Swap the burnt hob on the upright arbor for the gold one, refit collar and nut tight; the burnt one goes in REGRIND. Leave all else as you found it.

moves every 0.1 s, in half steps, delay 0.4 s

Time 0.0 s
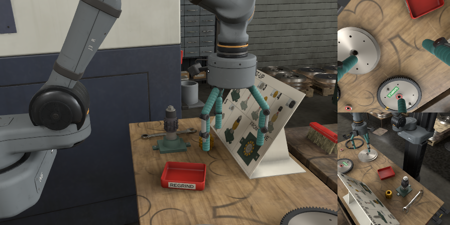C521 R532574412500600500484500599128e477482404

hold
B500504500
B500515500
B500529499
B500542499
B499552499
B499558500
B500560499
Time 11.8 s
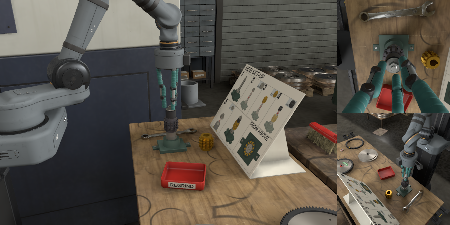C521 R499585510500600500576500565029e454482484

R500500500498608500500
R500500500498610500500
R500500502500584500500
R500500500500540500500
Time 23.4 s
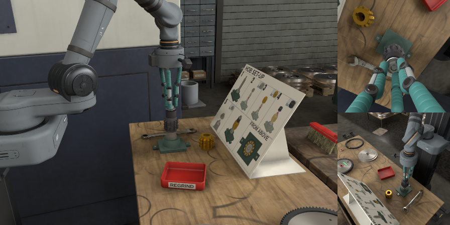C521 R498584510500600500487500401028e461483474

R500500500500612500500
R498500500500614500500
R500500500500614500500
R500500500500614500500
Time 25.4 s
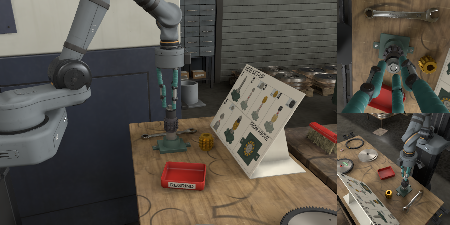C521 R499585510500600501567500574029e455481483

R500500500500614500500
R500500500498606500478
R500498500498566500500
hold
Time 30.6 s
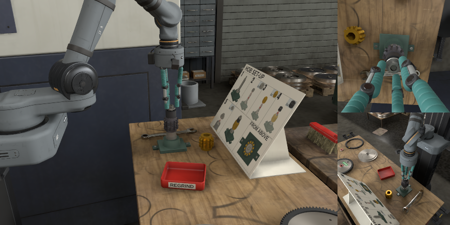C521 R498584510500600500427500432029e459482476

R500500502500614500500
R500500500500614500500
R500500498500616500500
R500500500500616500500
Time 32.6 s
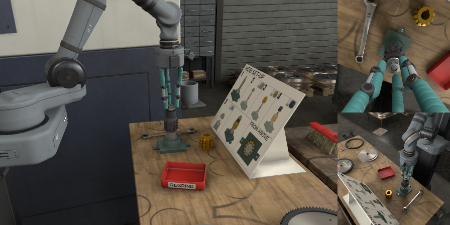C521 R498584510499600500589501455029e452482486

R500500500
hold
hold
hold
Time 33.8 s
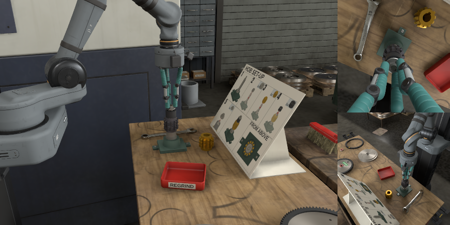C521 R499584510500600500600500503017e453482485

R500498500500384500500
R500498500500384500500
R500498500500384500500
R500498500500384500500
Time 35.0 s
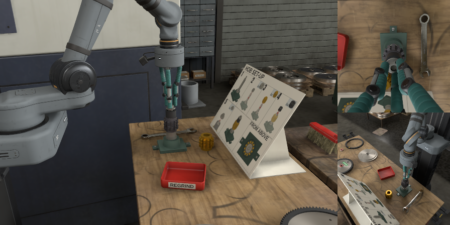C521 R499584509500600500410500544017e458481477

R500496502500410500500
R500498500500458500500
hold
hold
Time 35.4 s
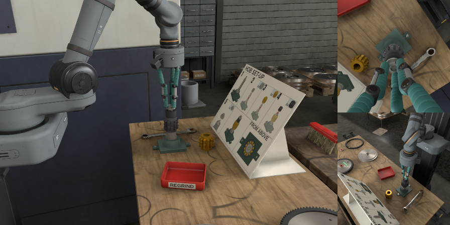C521 R499583510500600500409500458017e459482475

R500502500500500500500
R500494500
R500478500
R503468495500502500500
R509468488500504500500
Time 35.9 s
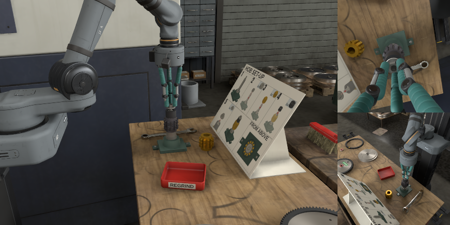C521 R499583510500600500419500442017e460482475

R523474472500508500500
R537484453500510500500
R549498439500512500500
R554510434500514500500
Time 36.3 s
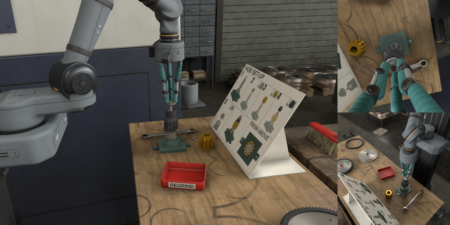C521 R499577508500600500418500443017e458481473

R551528438500512500500
R545550447498512500500
R536572457498512500500
R526586469500512498500
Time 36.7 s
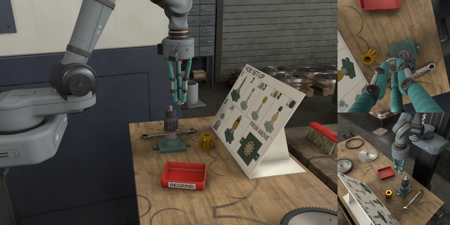C521 R509576497500600501413500451017e463482467

R517594479500512498500
R511598486500512498500
R506596493500512498500
R503592497500512498500
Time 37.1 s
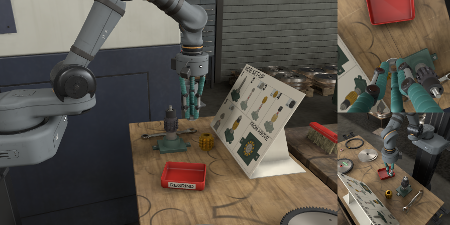C521 R517591487499600500409499458017e473487465

R500578498500508498500
R500560502
R500542502
R498526502
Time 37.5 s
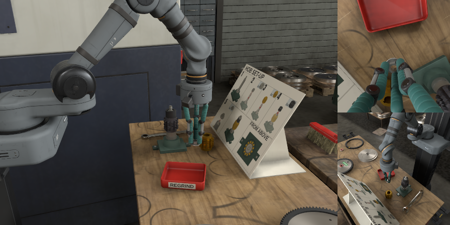C521 R519612484499600500406499467017e483496467

R498514502
R500506500
R500502500
hold
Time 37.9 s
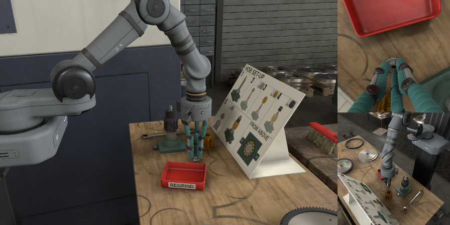C521 R519623484500600500405500468017e487501469

hold
R500502500500500500516
hold
hold
hold
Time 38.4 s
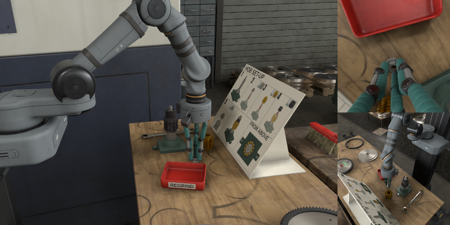C521 R519623484500600500405500468017e488502469

hold
hold
R500488500500500500523
R500468500
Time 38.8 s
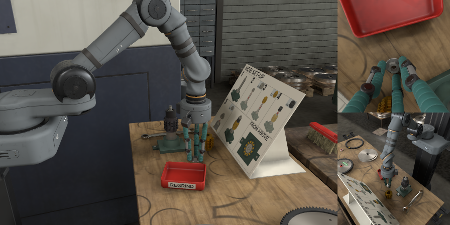C521 R519623484500600500405500468033e488502469

R500444500500504500500
R498426502500514500500
R497412503500520500500e456454494
R494406507500522502500
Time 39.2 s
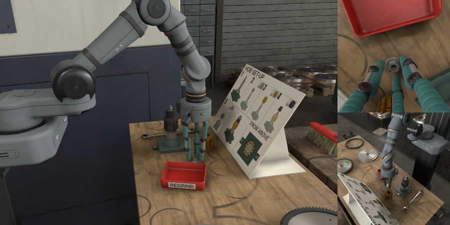C521 R519620484500600500405500468041e486500469

R491404514500522502500
R486404517498522502500
R480408524498524502500
R471420537500524500500
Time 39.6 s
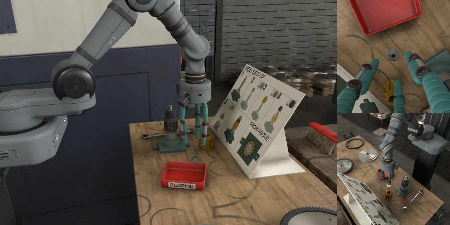C521 R518602485500600501402500481056e477490467

R462440549500522500500
R452462557500522502500
R449484562500524502500
R449498564500524502500
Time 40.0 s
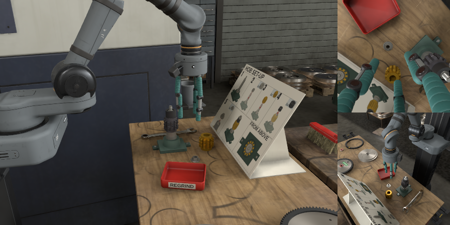C521 R514582491501600500400501498056e466483467

R455508555500522502500
R468520540500522500500
R483534523500522500500
R494550509502520500500
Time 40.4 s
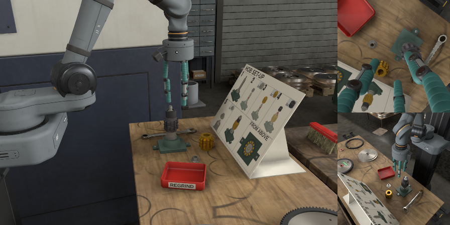C521 R503577504500600500401500516056e458481473

R500554502502514500500
R500546498
R500530498500502500500
hold
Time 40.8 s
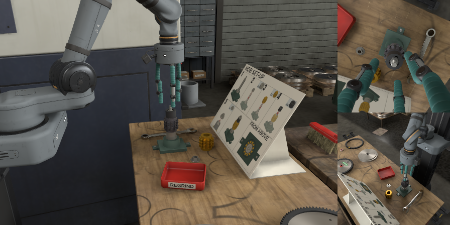C521 R498584510500600500405500532056e458482478

R500500500
hold
R500500500500500500468
hold
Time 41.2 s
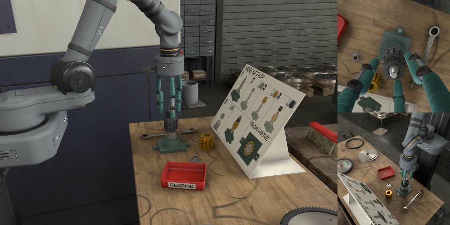C521 R499591509500600500406500535056e461483480

hold
hold
hold
hold
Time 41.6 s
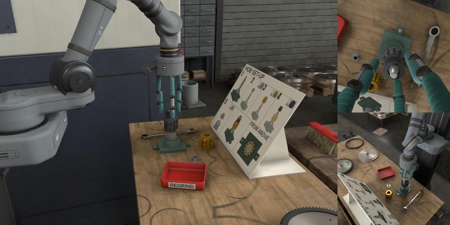C521 R499591509500600500406500535052e460483480

hold
hold
hold
hold
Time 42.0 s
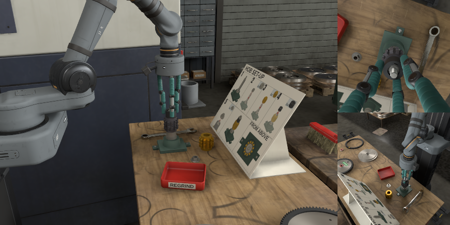C521 R499591509500600500406500535037e460483480

hold
hold
R500486500
R500468500
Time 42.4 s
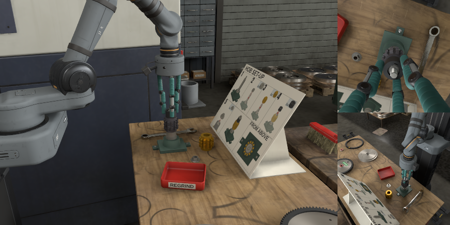C521 R499591509500600500406500535036e460483480

R500452500
R498446500
R495450495
R489460485
R477474466
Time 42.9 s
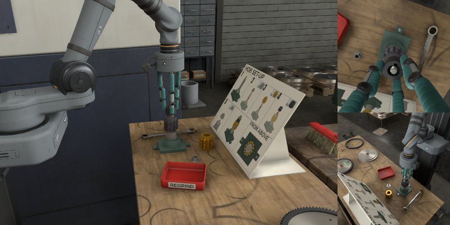C521 R499585509500600500406500535036e458482478

R462488448
R453498434
R448510429
R451532434
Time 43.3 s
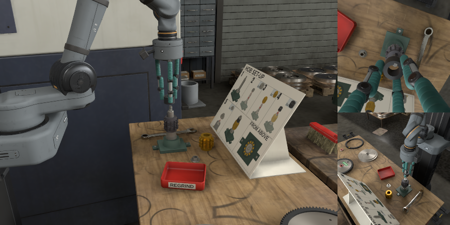C521 R496576506500600500406500535036e453479473

R458554443
R467574456
R477586468
R484592478
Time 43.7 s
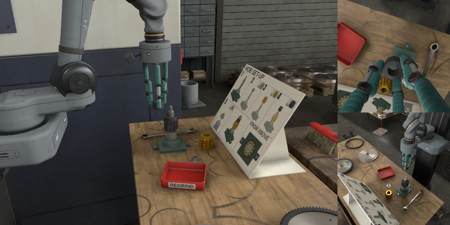C521 R485579491501600500406501535036e443475463

R491592486
R495578493e571528529
R497562497e560530518
R497554497e549532517
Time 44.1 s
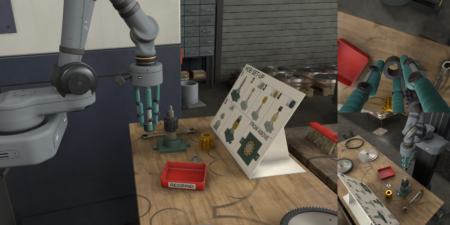C521 R480598483500600500406500535036e450477465

R498550500e543534520
R500548502e538536523
R500538500e529530517
R500524500e517520508
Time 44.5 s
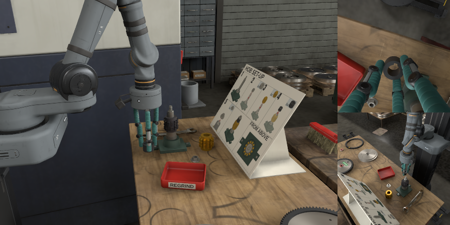C521 R479613482500600499406500535036e464484471

R500512500
hold
hold
hold
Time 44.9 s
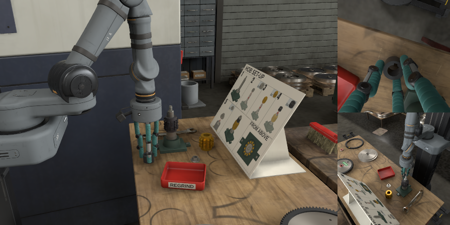C521 R479622482500600499406500535036e471490475

R500502500500500500515
hold
hold
hold
R500498500
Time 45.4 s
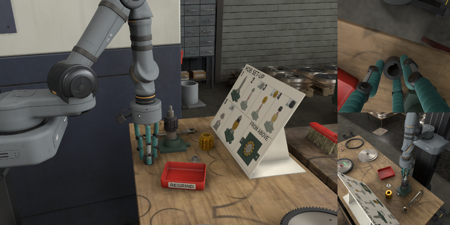C521 R479622482500600500406500535036e471490475

R500482500
R500460500500500500523
R500434500500502500500e447458445
R502414502500504500500e435454426
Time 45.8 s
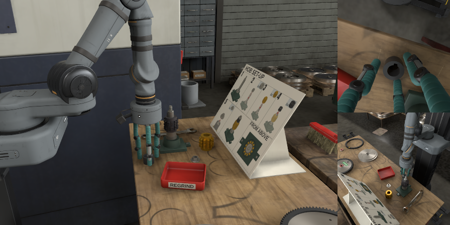C521 R479623482500600500406500535051e471491475

R505400505502508500500e432456427
R508396510502510500500e438464439
R514398522500508502500
R520402529498508502500
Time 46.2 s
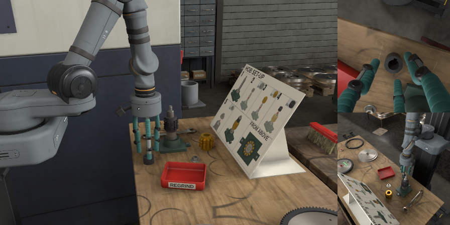C521 R479612482500600499407500536061e460482465

R530416540498510502500
R539434554500510502500
R548460568500510500500
R556484576498510500500
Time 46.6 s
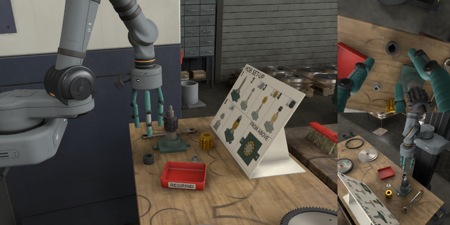C521 R481589486500600501409500542074e448476454

R553502574498508500500
R544514561500508500500
R528528539500510498500
R514544518500510498500
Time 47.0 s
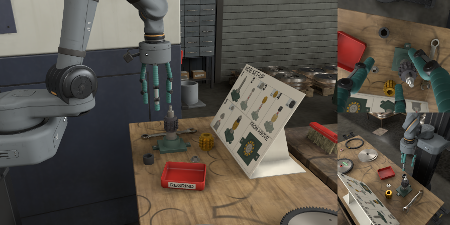C521 R490576498500600500413500548074e454478463

R505562505502508498500
R502576500502506498500
R500570500
R500554500500502498500
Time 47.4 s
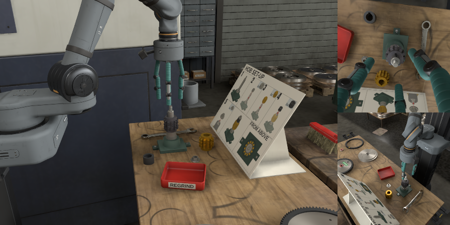C521 R498581509499600499416500555074e461483473

R500530500
R498512500
hold
R500500500502500500464
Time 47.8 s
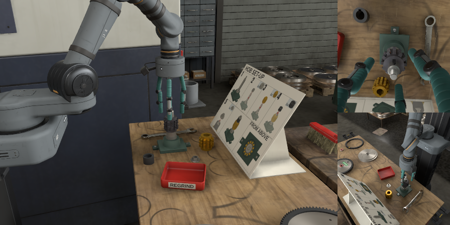C521 R499595510499600499418500558074e465487477

hold
R500500500500500500500
hold
hold
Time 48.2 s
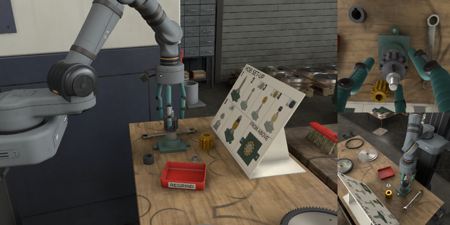C521 R498598510500600500419500558074e466487477

R500500500
hold
hold
hold
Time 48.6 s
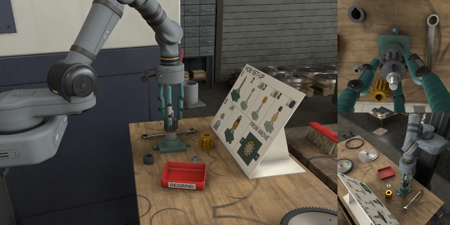C521 R498598509500600500419500558052e466487477

hold
R500478500
R500456500
R500438500
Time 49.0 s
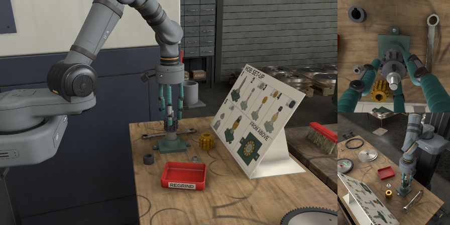C521 R498598509500600500419500558051e466487477

R500428500
R500426500
R500432500
R500436498
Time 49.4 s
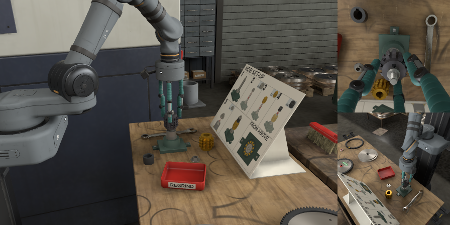C521 R499592509500600500419500558051e463485475

R501440496
R502456480
R507472461
R511486435
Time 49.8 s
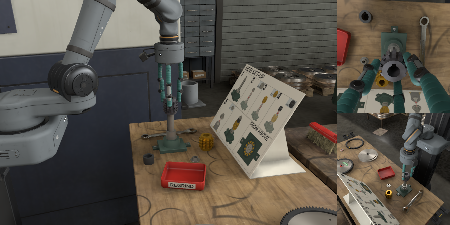C521 R498577509500600500419500558051e459481471

R516494413
R515500405
R514504401
R514512401
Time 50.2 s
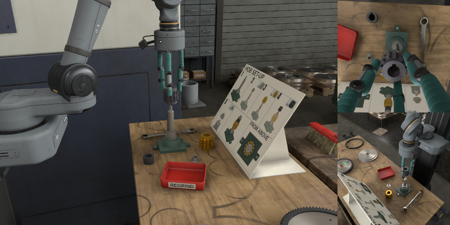C521 R500569503500600500418500558051e456479464

R515520405
R514534411
R513546415
R511562427
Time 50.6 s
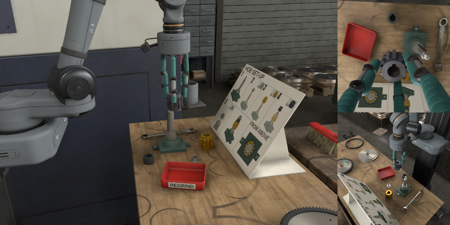C521 R503570482500600501418500558051e455477452

R509572441
R507578461
R503578476
R500564490
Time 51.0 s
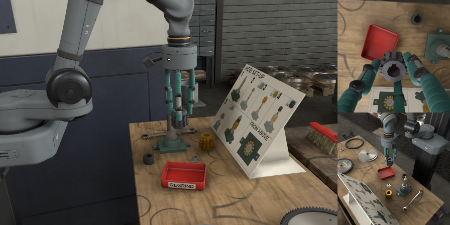C521 R506580463500600501418499558051e459478443

R498544498
R498522500
hold
hold
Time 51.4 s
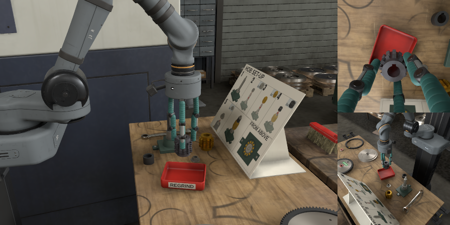C521 R508597455500600500419499558051e468483443

hold
R500518502
R500540502
R500548502
